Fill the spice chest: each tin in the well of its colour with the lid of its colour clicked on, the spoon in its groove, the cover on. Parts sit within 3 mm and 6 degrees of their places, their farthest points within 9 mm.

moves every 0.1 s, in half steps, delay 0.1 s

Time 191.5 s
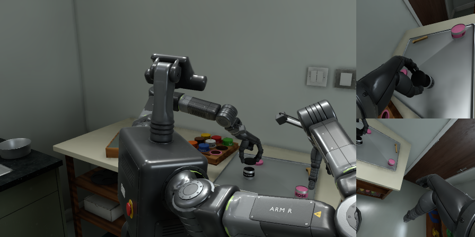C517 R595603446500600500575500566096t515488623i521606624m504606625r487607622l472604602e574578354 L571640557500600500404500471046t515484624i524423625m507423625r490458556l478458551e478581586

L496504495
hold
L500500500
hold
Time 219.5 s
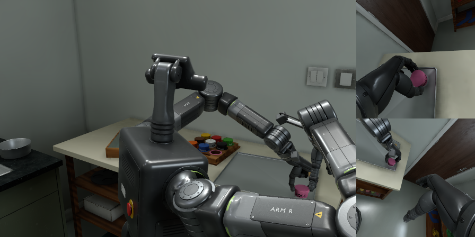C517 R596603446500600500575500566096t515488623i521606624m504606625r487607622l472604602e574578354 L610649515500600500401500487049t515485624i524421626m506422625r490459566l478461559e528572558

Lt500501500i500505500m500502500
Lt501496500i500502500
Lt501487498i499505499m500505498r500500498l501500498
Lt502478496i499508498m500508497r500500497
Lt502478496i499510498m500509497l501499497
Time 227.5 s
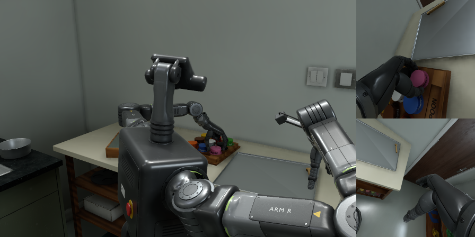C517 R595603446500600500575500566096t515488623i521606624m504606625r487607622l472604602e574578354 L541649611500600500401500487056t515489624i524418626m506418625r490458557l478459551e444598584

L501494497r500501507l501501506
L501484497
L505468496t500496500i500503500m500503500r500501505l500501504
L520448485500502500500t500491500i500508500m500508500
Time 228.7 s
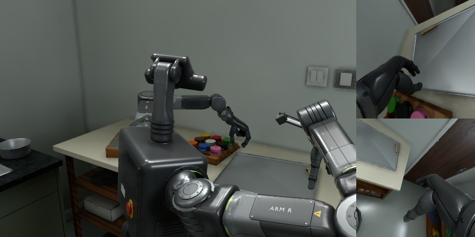C517 R595603446500600500575500566096t515488623i521606624m504606625r487607622l472604602e574578354 L569638593499600500400499498025t515474624i524434626m506434625r490460566l478461560e468586587

L601496431499512498500t500496499i499502499m500502499e601474483
L601496431499512498500t500500501i500498500m500499500e603478476
L601498431499512498500e605488471
L600498434502512499500e604494465
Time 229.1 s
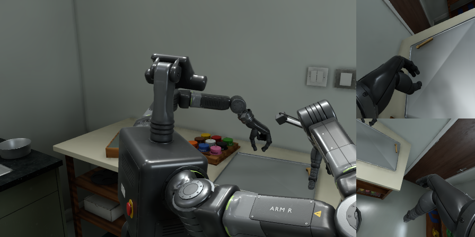C517 R595603446500600500575500566096t515488623i521606624m504606625r487607622l472604602e574578354 L589638580499600500400499507019t515471624i523436625m506436625r490459566l479461560e488580584

L601496431501512497500e606498458
L599498432499512498500t500500499
L599496432499514498500
L598498433500516500500
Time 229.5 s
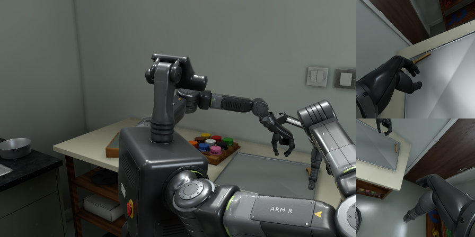C517 R596604446500600500575500566096t515488623i521606624m504606625r487607622l472604602e574578354 L610638567500600500401500515021t515471625i523434625m506435625r490459566l479461560e509580576

L595502436502516499500
L578508448501510497500
L559514460
L534516477
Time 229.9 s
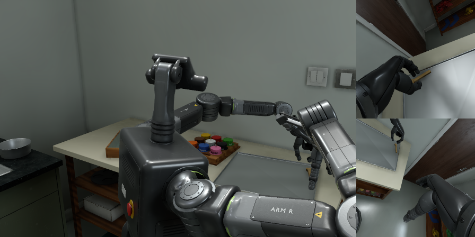C517 R596603446500600500575500566096t515488623i521606624m504606625r487607622l472604602e574578354 L628639554499600500403499525021t515472624i523434625m506435625r490459566l479461560e528586563

L516516487500500500500
L506512498e511502485
L500508500e508504492
L498502501e501500497
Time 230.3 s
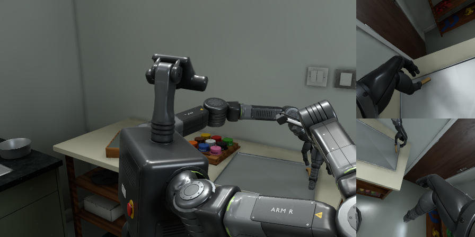C517 R596603446500600500575500566096t515488623i521606624m504606625r487607622l472604602e574578354 L633642551499600500403499525022t515472624i523434625m506435625r490459566l479461560e533588557

L497502499
hold
hold
hold
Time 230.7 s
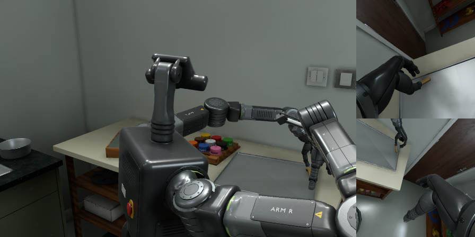C517 R596603446500600500575500566096t515488623i521606624m504606625r487607622l472604602e574578353 L634643551500600500403500525022t515472624i523434625m506435625r490459566l479461560e534588557

hold
L496498502
L494498502
L494498502
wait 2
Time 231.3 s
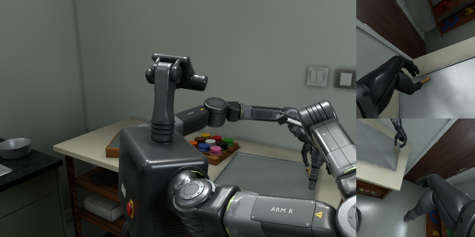C517 R596603446500600500575500566096t515488623i521606624m504606625r487607622l472604602e574578354 L633643551500600500403500525022t515472624i523434625m506435625r490459566l479461560e533588557

hold
L493510505
L490524507
L490540507
L494546502
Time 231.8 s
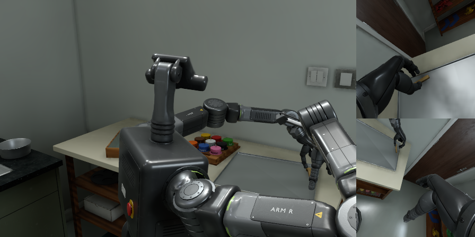C517 R596603446500600500575500566096t515488623i521606624m504606625r487607622l472604602e574578354 L633645552500600500403500525022t515472624i523434625m506435625r490459566l479461560e533589558

L496540500
L497528499
L498516501
L498514501t500498500i500502500m500502500
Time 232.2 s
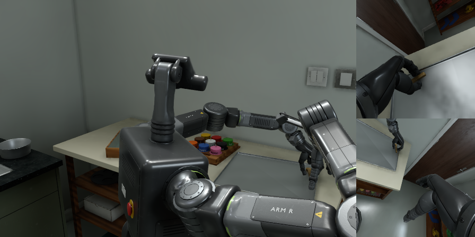C517 R596603446500600500575500566096t515488623i521606624m504606625r487607622l472604602e574578354 L632653552500600500403500525022t515472624i523434625m506435625r490459566l479461560e532594559

L498508501t500496500i500504500m500504500
L497504499
Lt500497500i500504500m500504500
Lt500497500i500504500m500504500
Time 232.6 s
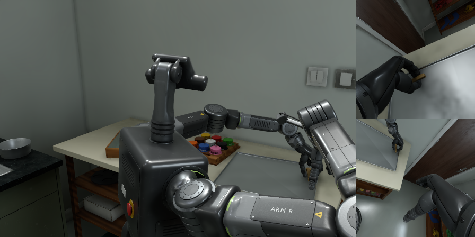C517 R596603446500600500575500566096t515488623i521606624m504606625r487607622l472604602e574578354 L632656552500600500403500525015t515468624i523438625m506439625r490459566l479461560e533595559

Lt500497500i500504500m500504500
Lt500497500i500504500m500504500
Lt500502500i500504500m500499500
Lt499500500i500501500m500501500
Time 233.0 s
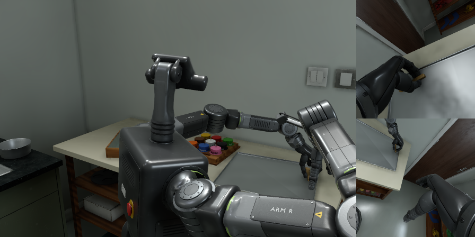C517 R596603446500600500575500566096t515488623i521606624m504606625r487607622l472604602e574578354 L632656552500600500403500525009t515467624i524442625m506442626r490459566l479461560e533595559

Lt500495499m500502499r500500499
Lt501489497i499502499m500505498r500500497l500500498
Lt502487496i499504498m500505497
L498492501t501489497m500506498r500500497l501500497
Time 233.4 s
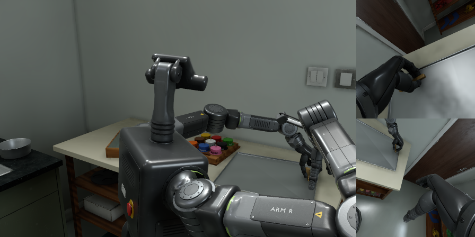C517 R596603446500600500575500566096t515488623i521606624m504606625r487607622l472604602e574578354 L632656552500600500403500525008t515466624i523442625m506442625r490459564l479461559e533595559

L498480501i499506498r500500497
L494464502499502498500l501499497
L487452505500506500500m499506497r499500497
L474456511500514500500l500500498
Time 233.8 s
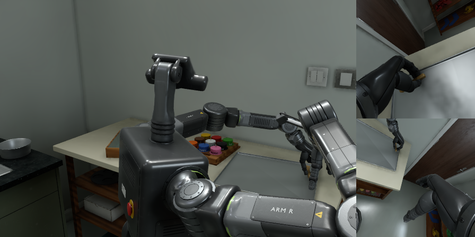C517 R596603446500600500575500566096t515488623i521606624m504606625r487607622l472604602e574578354 L632652552500600500403500526007t515465624i523443625m507443626r491459561l480461555e532594559

L462474518500526500500r500500497l500500498e478494525
L452490525500534500500e471504530
L447498529500538500500e471510530
L445498530499540498500m500505498r500499498l500499498
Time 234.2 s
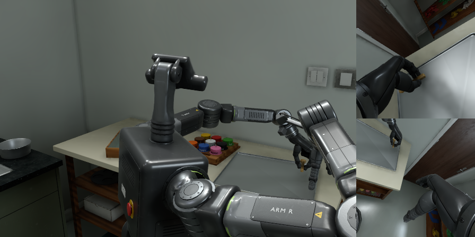C517 R596603446500600500575500566096t515488623i521606624m504606625r487607622l472604602e574578354 L625647556500600500409500542007t515466624i523443625m506443625r490460558l479460553e528592564

L443498530500540500500
L444498528500540500500
L444498528498540501500r499499499l500499499
L444498528498538501500
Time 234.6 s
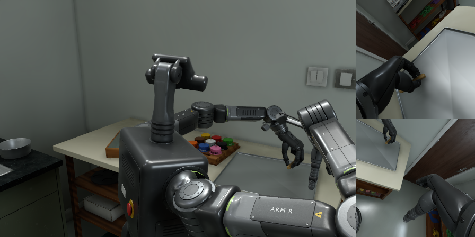C517 R596603446500600500575500566096t515488623i521606624m504606625r487607622l472604602e574578354 L614647562501600500424500565007t515465624i523443625m506443625r490459557l479459551e522594570

L444498528500538500500
L452506525500534500500
L461516521500528500500
L475528513501518502500
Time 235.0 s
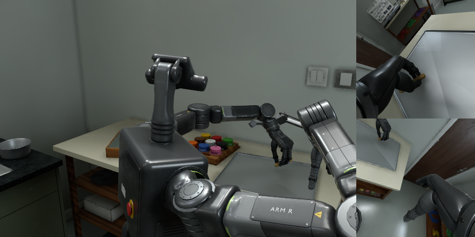C517 R595603446500600500575500566096t515488623i521606624m504606625r487607622l472604602e574578354 L604648567501600500442501582007t515465624i523443625m506443625r490458556l478459551e518597572

L487532505e503510497
L496528500
L497522499500500500500
L497514499
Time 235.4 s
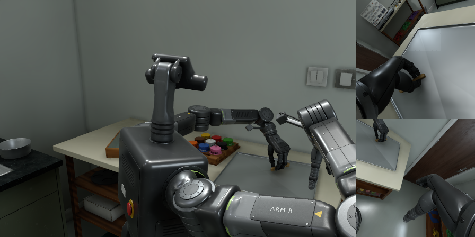C517 R596603446500600500575500566096t515488623i521606624m504606625r487607622l472604602e574578354 L602654568500600500447500585007t515465624i523443625m506443625r490458556l478459551e518599572

hold
L499498498
hold
hold
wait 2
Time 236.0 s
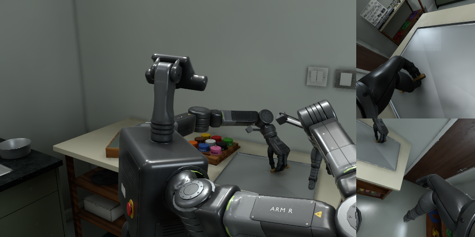C517 R596603446500600500575500566096t515488623i521606624m504606625r487607622l472604602e574578354 L602656568500600500447500585007t515465624i523443625m506443625r490458556l478459551e518600572

Lt500494498i500502499m500503499
Lt501500500i500501500m500501500
Lt500501500i500499500m500499500
Lt500502500i500498500m500498500
Lt500502500i500497500m500497500
Lt500502500i500497500m500497500
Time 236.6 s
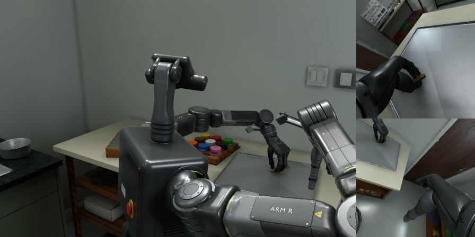C517 R596603446500600500575500566096t515488623i521606624m504606625r487607622l472604602e574578354 L602656568500600500447500585011t516468624i523441625m506441626r490458556l478459551e518600572

Lt500504500i500495500m500494500r500501504l500500502
Ll500501503
Li500496500r500503505l501502506
Li500498500r500501505l501502505
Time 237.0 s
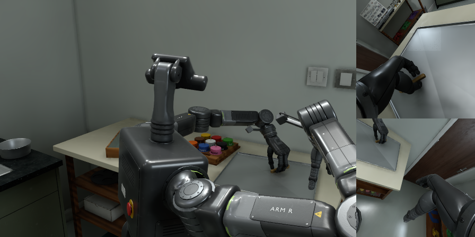C517 R596603446500600500575500566096t515488623i521606624m504606625r487607622l472604602e574578354 L602656568500600500447500585020t515471624i523436625m506435626r490459560l478459553e518600572

L497492499r500500504l500500503
L497482499r500499503l500500502
L498464501r500500502l500500502
L498444501r500500502
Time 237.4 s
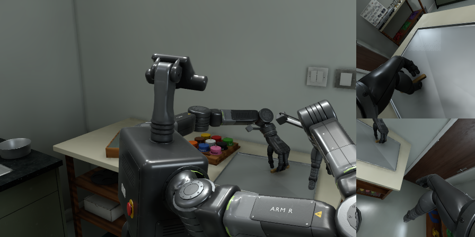C517 R596603446500600500575500566096t515488623i521606624m504606625r487607622l472604602e574578354 L602654568500600500447500585022t515472624i524435625m506435626r490460564l478460558e518600572

L497440499
L499450498
L497472499500498500500
L499486498500492500500
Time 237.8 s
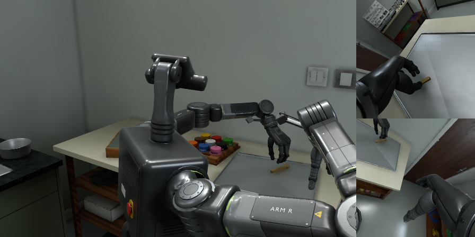C517 R595603446500600500575500566096t515488623i521606624m504606625r487607622l472604602e574578354 L602644568500600500447500585022t515472624i524435625m506435626r490460566l478461559e518596573

L497496499500484500500
L497498499500472500500e471488519
L498498501500460500500
L497496499500448500500
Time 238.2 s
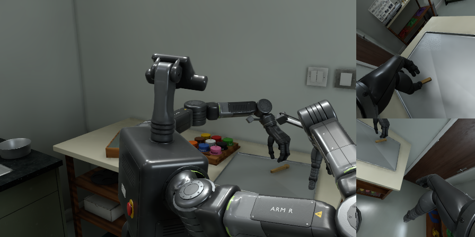C517 R596603446500600500575500566096t515488623i521606624m504606625r487607622l472604602e574578354 L602643568500600500436500577022t515472624i524435625m506435626r490460566l478461559e515594575

L497498499500436500500
L497498499500426500500
L499496498499420498500e462450514
L499496498499418498500
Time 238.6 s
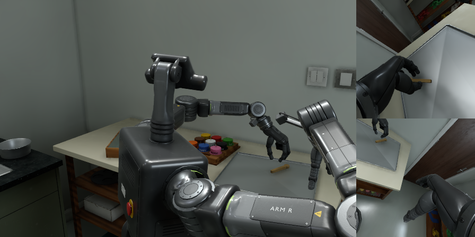C517 R595603446500600500575500566096t515488623i521606624m504606625r487607622l472604602e574578354 L602643568499600500409499542022t515472624i524435625m506435626r490460566l478461559e505590580

L497496499500420500500
L499498498500420500500
L499498498500422500500e511472489
L499498498500418500500e518500492
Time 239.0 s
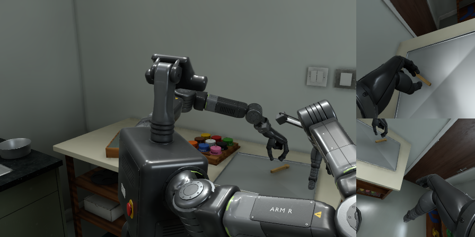C517 R595603446500600500575500566096t515488623i521606624m504606625r487607622l472604602e574578354 L602643568500600500401500489022t515472624i524435625m506435626r490460566l478461559e502579579

L500496500500406500500
L500498500500394500500
L500494500502390499500
L499496498502390499500
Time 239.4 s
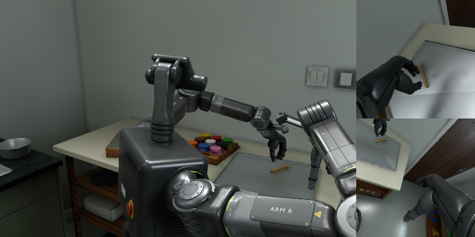C517 R595603446500600500575500566096t515488623i521606624m504606625r487607622l472604602e574578354 L602643568499600499421499439022t515472624i524435625m506435626r490460566l478461559e508578576

L499496498502394499500
L497498499500400500500e578504439
L497500499501408502500
L497498499501416502500
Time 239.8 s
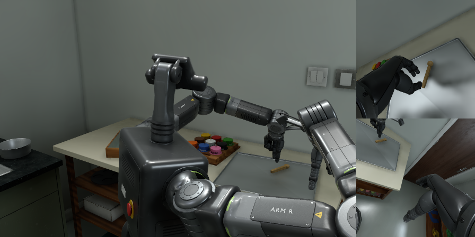C517 R596603446500600500575500566096t515488623i521606624m504606625r487607622l472604602e574578354 L602643568500600500488500401022t515472624i524435625m506435626r490460566l478461559e522578566

L497500499498424501500e558512441
L497498499500434500500
L497496499500446500500
L497498499500460500500
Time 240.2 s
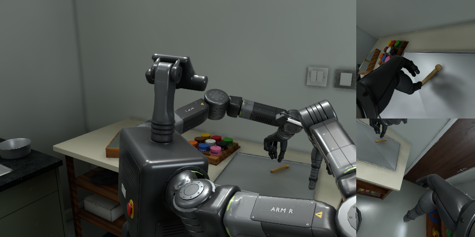C517 R596603446500600500575500566096t515488623i521606624m504606625r487607622l472604602e574578354 L602643568500600500532500405022t515472624i524435625m506435626r490460566l478461559e533580555

L496498502500472500500
L496500502500484500500
hold
L497498499500498500500
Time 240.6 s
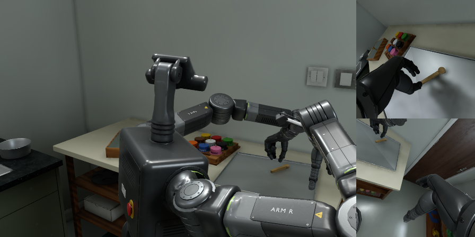C517 R596603446500600500575500566096t515488623i521606624m504606625r487607622l472604602e574578354 L602643568500600500553500415022t515472624i524435625m506435626r490460566l478461559e537583550

L497498499
hold
hold
L496510502500498500500
L494526500
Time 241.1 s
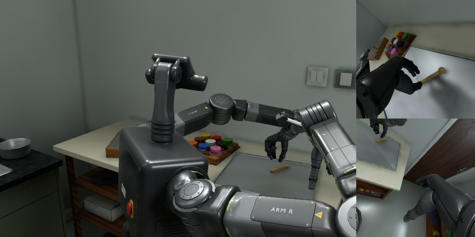C517 R596603446500600500575500566096t515488623i521606624m504606625r487607622l472604602e574578354 L602643568500600500553500415022t515472624i524435625m506435626r490460566l478461559e538583550

L494542500
L496546502
L498538501
L498526501
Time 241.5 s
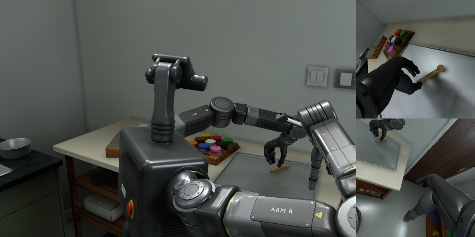C517 R596603446500600500575500566096t515488623i521606624m504606625r487607622l472604602e574578354 L602650568499600500554500416022t515472624i524435625m506435626r490460566l478461559e538587550

L497516499
L496514500t500497500i500502500m500503500
L498510501t500495500i500504500m500506500
L498504501i500504500
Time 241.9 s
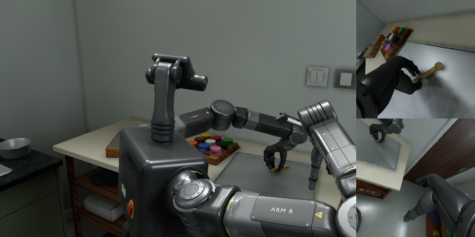C517 R596603446500600500575500566096t515488623i521606624m504606625r487607622l472604602e574578354 L602655568500600500554500416021t516472624i523435625m506435626r490460566l478461559e538590550

L498500501t499495500i500505500m500506500
Lt499496500i500505500m500506500
Lt500496500i500505500m500506500
Lt500501500i500505500m500501499
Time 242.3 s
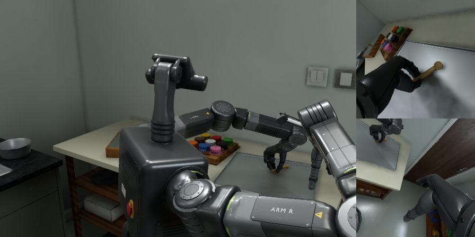C517 R596603446500600500575500566096t515488623i521606624m504606625r487607622l472604602e574578354 L602656568500600500554500416010t515466625i524441625m506442626r490460566l478461559e539590550

Lt500497499i500501500m500503499
Lt500491498i499502499m500504498r500500499
Lt501486496i499503498m499506497r500500497l501500497
Lt501486496i499504498m499507497
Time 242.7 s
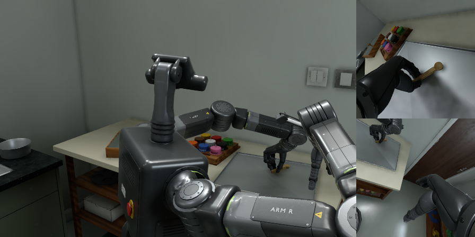C517 R596603446500600500575500566096t515488623i521606624m504606625r487607622l472604602e574578354 L602656568500600500554500416009t515467625i524443626m507443626r490460566l478461559e539590550

Li499505498r500500497
L498490501r500500497l501500498
L498478501l501499498
L496454502r500500497l500500498e497472499
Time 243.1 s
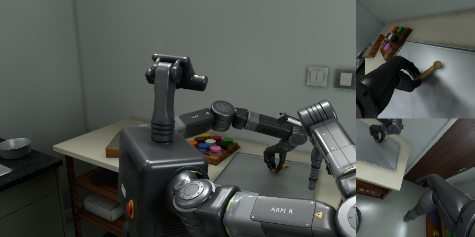C517 R596603446500600500575500566096t515488623i521606624m504606625r487607622l472604602e574578354 L602656568499600500554500416007t515465625i523442625m506444626r490460562l479461556e539590550

L494428500r500499497l500500498e494458500
L483420507500504500500e480450515
L467438514500510500500r500499497l500499498e464456537
L443464530500520500500e440460564
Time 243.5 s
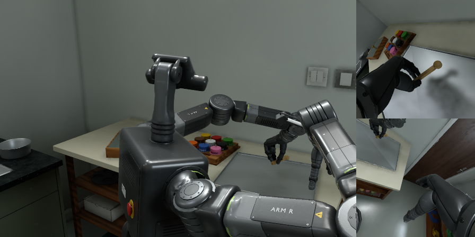C517 R596603446500600500575500566096t515488623i521606624m504606625r487607622l472604602e574578354 L601644568500600500553500415007t515465625i523442625m506444626r490459559l479460554e537583551

L422484542500528500500e414462584
L404494551500536500500t500488496r500499499l500499499e395468590
L396500552498538501500e381476587
L394500553498540501500
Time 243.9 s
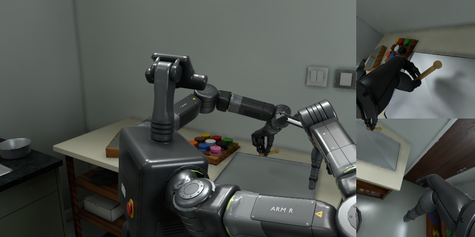C517 R596603446500600500575500566096t515488623i521606624m504606625r487607622l472604602e574578353 L587639576500600501537501407007t515465625i523442625m506444626r490459557l478459552e521575566

L394496553498540501500r499499499
L392500552500540500500
L392498552500540500500
L394498551500540500500
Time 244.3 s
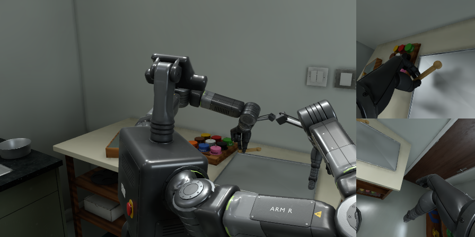C517 R595603446500600500575500566096t515488623i521606624m504606625r487607622l472604602e574578354 L567640586500600500511500401007t515465624i523442625m506443626r490458556l478459551e495574581

L394498551499538503500
L394500551501538502500
L392498552500540500500
L394498551500540500500
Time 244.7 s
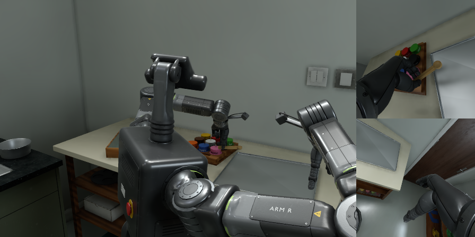C517 R595603446500600500575500566096t515488623i521606624m504606625r487607622l472604602e574578354 L546640597499600500484500401007t515465624i523442625m506443626r489458556l478458551e464584587

L393498554500540500500
L399500549501538502500
L410500544500536500500
L428502535500530500500
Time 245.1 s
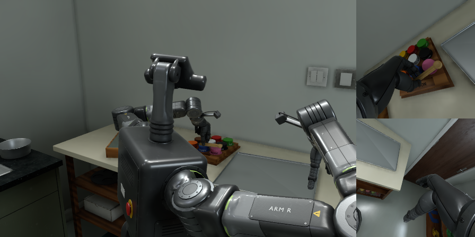C517 R595603446500600500575500566096t515488623i521606624m504606625r487607622l472604602e574578354 L525640607500600500458500409007t515465624i523442625m506443626r489458556l478458551e437603581

L448510526500520500500
L469518515501512502500
L485520506
L496516502
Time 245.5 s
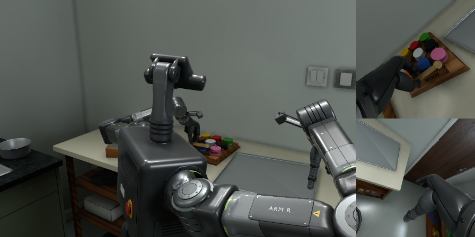C517 R595603446500600500575500566096t515488623i521606624m504606625r487607622l472604602e574578354 L514642613500600500445500417007t515465624i523442625m506443626r489458556l478458551e426613574

L500510500
L502506499
hold
L501500497
